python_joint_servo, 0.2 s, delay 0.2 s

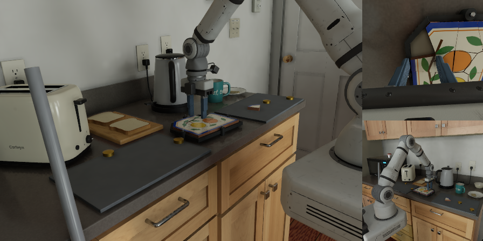R joints -5 34 103 0 43 -91, 593 51 37, 0 0 -100, -99 -11 0, 48. Torso joints 538. Base. Camera -167 722 351, 75 -59 -32, -63 -78 -4
arm.servo_j([-0.093, 0.590, 1.800, 0.006, 0.748, -1.596])
arm.gripper.move(0.048)
torso.move(0.538)
base.move(0.000, 0.000, 0.000)

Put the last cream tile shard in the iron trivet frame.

arm.servo_j([-0.090, 0.570, 1.796, 0.006, 0.772, -1.599])
